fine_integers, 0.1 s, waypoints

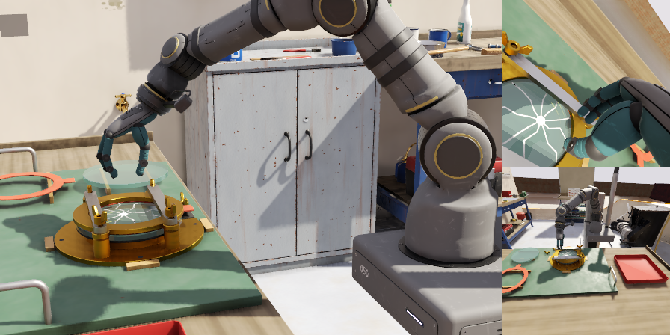R 504 -308 123, 0 0 -100, 99 -12 0, 30, tips 13 18 105, 18 60 105, 4 61 105. Base. Camera 636 885 476, -27 -92 -29, -96 29 -1
50407,-30824,12275,23414,20859,15,3003,1301,1780,10452,1782,6027,10534,370,6060,10540,0,0,0

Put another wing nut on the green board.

54287,-22590,12557,21187,23129,22,3011,1286,1798,10450,1780,6060,10531,274,6123,10548,91,67,-12
